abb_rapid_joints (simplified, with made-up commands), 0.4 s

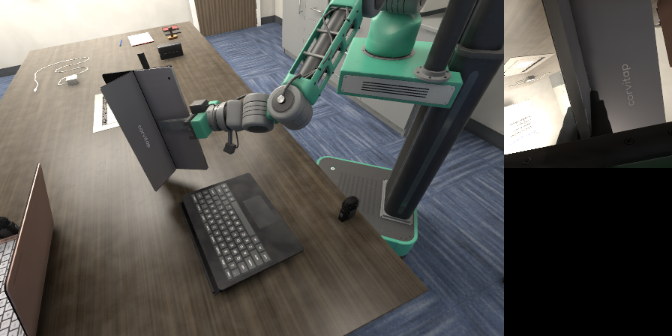R joints -71 65 16 51 62 -8 43, 564 549 186, 97 12 -22, -10 99 10, 8. Torso joints 535. Camera 108 988 570, 32 -64 -70, -92 -38 -7
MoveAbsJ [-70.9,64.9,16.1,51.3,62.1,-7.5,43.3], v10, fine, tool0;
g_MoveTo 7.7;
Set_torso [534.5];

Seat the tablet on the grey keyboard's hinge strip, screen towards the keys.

MoveAbsJ [-71.2,54.4,14.5,55.3,51.9,6.0,46.6], v150, fine, tool0;
g_MoveTo 0.0;
